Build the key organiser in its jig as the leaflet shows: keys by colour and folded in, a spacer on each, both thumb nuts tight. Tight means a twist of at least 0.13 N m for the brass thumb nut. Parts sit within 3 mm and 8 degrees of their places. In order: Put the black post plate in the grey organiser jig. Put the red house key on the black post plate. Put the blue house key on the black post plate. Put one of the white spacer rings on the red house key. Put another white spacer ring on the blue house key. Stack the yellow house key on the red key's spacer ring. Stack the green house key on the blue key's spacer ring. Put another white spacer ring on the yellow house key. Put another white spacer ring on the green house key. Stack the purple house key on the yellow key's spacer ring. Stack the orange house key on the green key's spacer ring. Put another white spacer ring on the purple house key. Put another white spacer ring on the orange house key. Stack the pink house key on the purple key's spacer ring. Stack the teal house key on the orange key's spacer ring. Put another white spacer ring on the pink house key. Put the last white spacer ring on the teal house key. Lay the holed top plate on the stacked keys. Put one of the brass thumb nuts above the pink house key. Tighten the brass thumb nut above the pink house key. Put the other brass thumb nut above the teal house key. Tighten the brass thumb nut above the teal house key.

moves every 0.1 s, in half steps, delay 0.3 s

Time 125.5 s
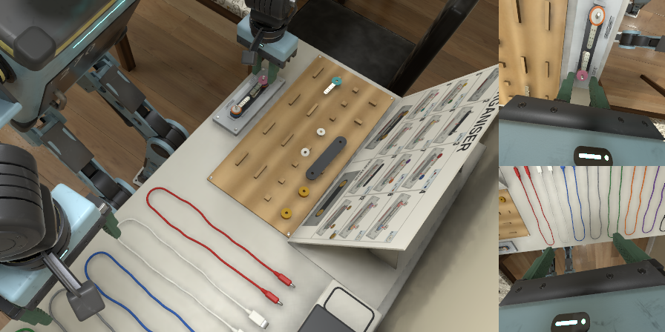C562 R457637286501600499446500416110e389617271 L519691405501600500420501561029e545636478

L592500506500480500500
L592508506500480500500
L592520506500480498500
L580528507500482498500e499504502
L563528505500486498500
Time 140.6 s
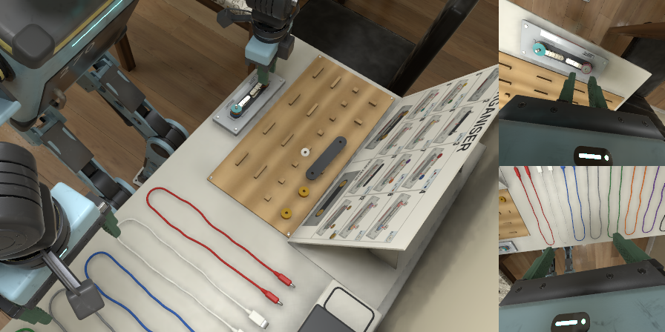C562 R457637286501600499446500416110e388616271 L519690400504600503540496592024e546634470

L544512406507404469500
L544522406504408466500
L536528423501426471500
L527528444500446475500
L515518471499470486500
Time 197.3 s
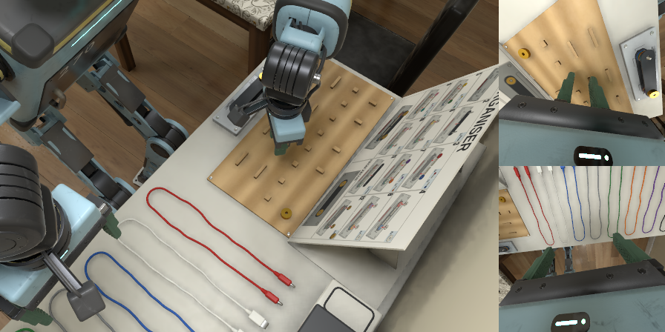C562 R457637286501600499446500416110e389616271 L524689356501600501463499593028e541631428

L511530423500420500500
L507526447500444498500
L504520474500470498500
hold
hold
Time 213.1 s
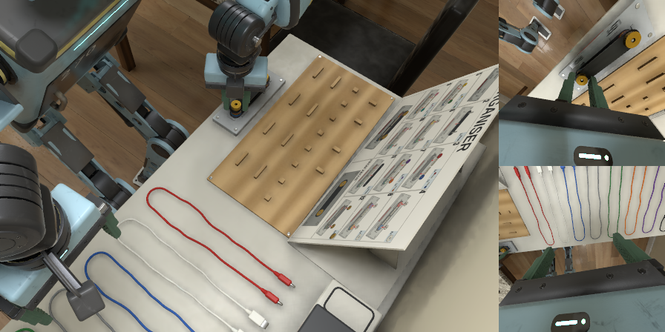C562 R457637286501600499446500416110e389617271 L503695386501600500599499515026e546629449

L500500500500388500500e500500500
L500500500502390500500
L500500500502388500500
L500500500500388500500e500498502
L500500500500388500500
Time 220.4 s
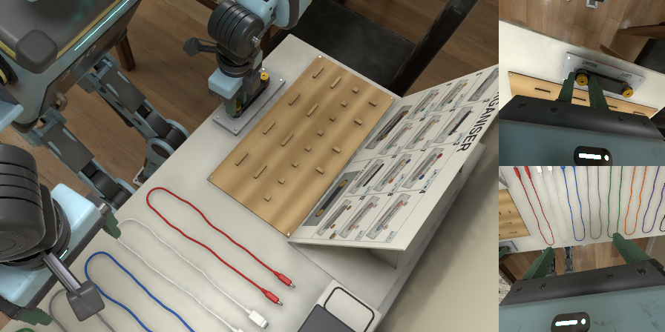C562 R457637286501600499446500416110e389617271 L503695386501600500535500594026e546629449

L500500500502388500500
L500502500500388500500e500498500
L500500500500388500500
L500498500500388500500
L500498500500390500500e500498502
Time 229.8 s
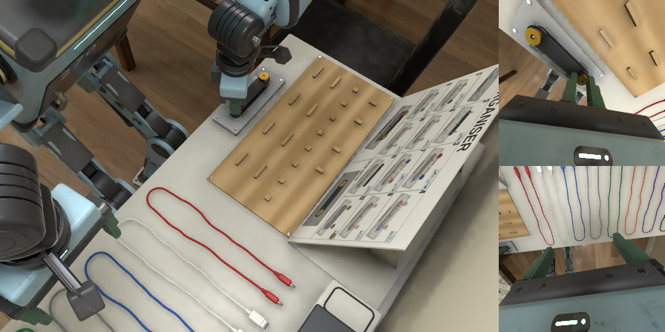C562 R457637286501600499446500416110e389617271 L503695386501600500469501405019e546629448

L500502500500616500500
L500502500500616500500
L500502500500616500500e499502496
L500502500500616500500
L500502500498618500500e500498502
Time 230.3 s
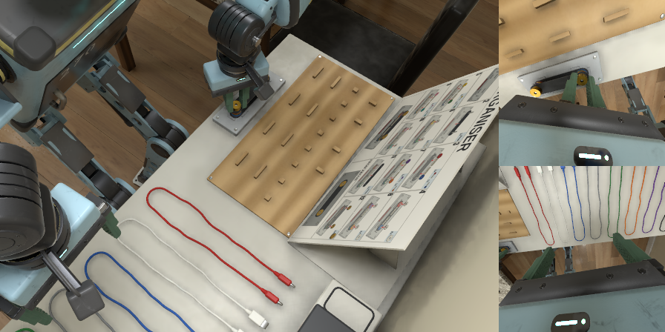C562 R457637286501600499445500416110e389617271 L503695386501600500401501484019e546629449

L500502500498616500500
L500502500500616500500
L500502500500616500500e500498498
L500502500500616498500
L500502500498618499500
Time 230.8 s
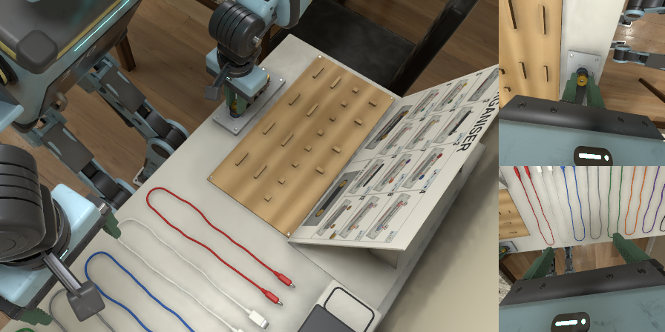C562 R457637286501600499445500416110e389617271 L503695386501600500441500581018e546629449

L500502498498616500500e500502500
L500502498500616500500
L500502498500616500500e502498501
L500502500498616500500
L500502500498610500500e501502504
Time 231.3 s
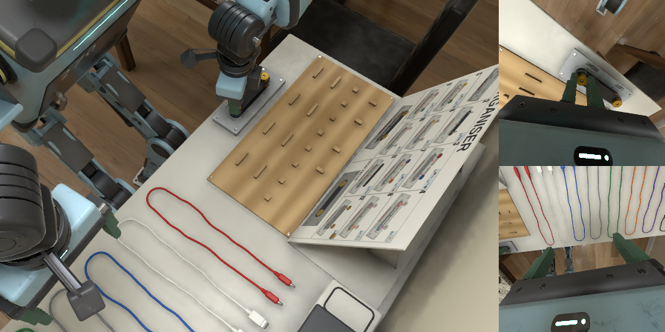C562 R457637286501600499446500416110e389617271 L503695386501600501545499589018e546629448

L500500500498568500500
L500500500500526500500
hold
hold
L500500500500530500500
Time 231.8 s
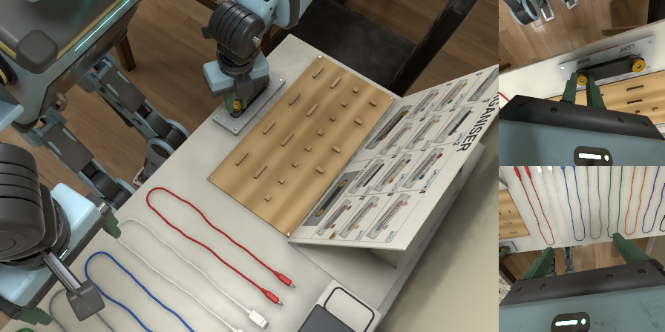C562 R457637286501600499446500416110e389617271 L503695386501600500593499536018e546629449

L500500500500554500500
L500500500500540500500
hold
hold
L500500500498530500500e498494500
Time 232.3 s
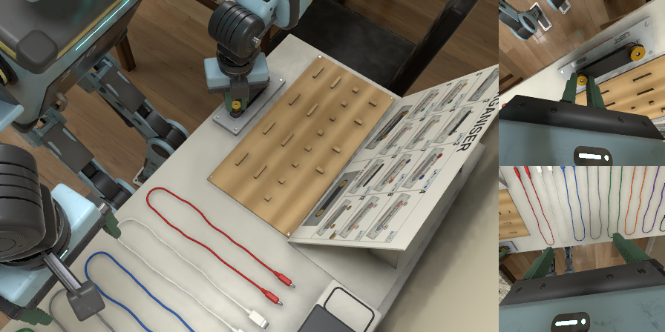C562 R457637286501600499446500416110e389617271 L503695386501600500599499511018e546630448

L500500500498554500500
L500500500500542500500
hold
hold
hold
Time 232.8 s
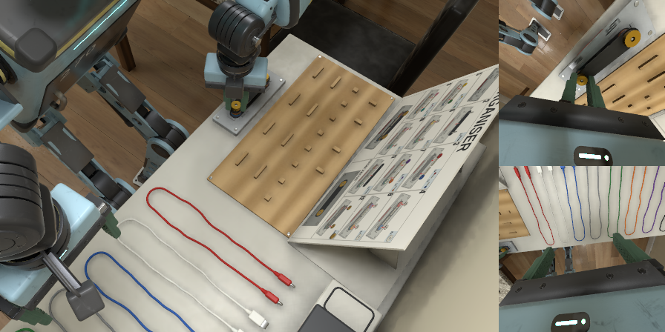C562 R457637286501600499445500416110e389617271 L503695386501600500599499485019e546629449

L500500500500516500500
L500500498500530500500
L500500498500522500500
L500500500
hold
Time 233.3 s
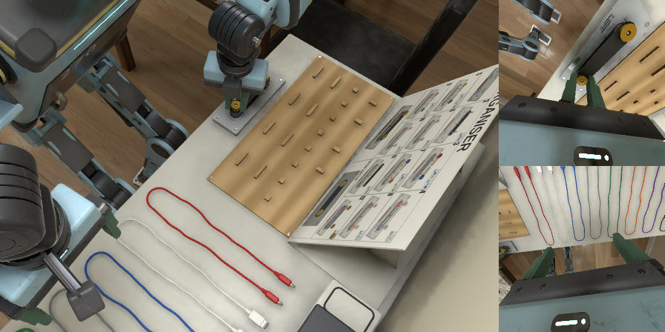C562 R457637286501600499445500416110e389617271 L503695386501600500596499474019e546629448

hold
L500500500500502500510
L500500500500502500509
hold
hold
hold
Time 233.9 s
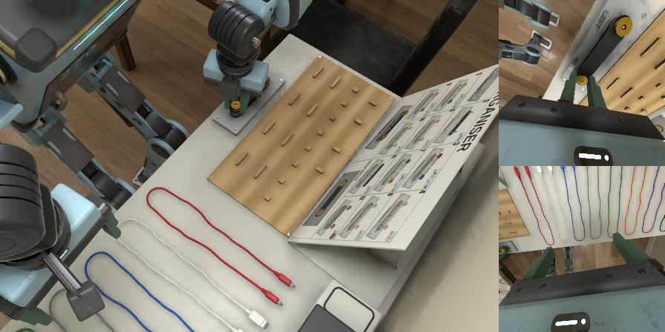C562 R457637286501600499446500416110e389617271 L503695386501600500595499470028e546629448

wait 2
L500498500
L500488500
L500472500
L500458500500500500522e500470506
L500450500e498464509
L500442500
L500434500
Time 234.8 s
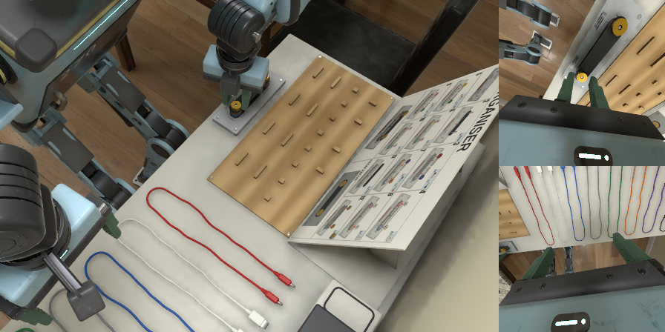C562 R457637286501600499446500416110e389617271 L503690386501600500595499470032e546626449

L500430502
L502422500
L500428500e489458505
L500446500
L500466500
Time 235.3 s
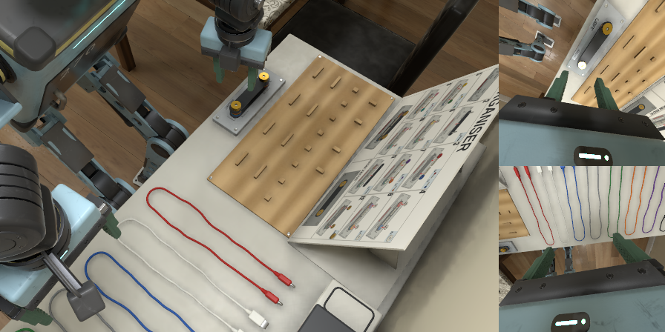C562 R457637286501600499446500416110e389617271 L503671386501600500595499470050e544616451

L500484500
hold
hold
hold
hold
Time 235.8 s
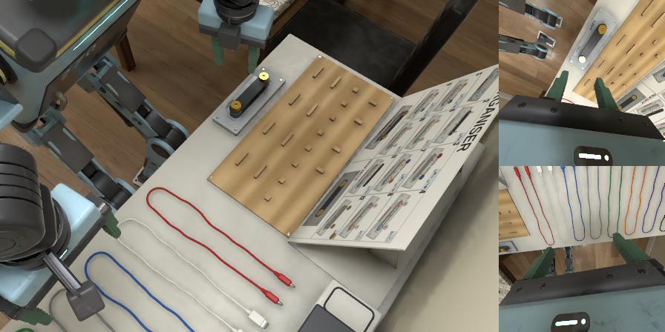C562 R457637286501600499446500416110e389617271 L503662386501600500595499470050e543611452

hold
hold
hold
hold
hold
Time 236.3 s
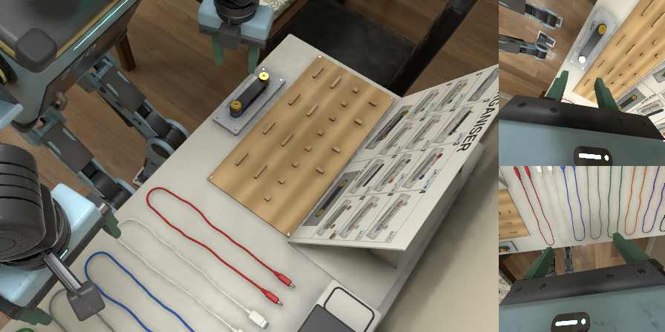C562 R457637286501600499446500416110e389617271 L503663386501600500595499470050e543611451

hold
hold
hold
hold
hold
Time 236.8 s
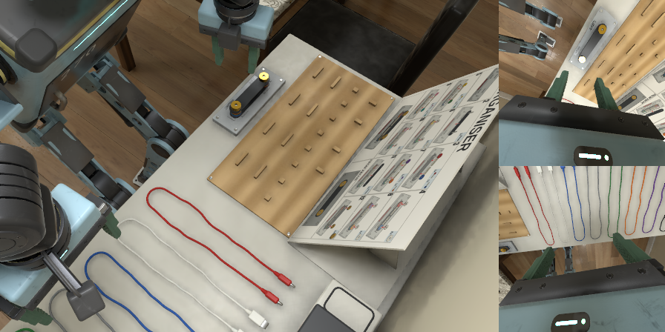C562 R457637286501600499446500416110e389617271 L503663386501600500595499470050e543611451

done
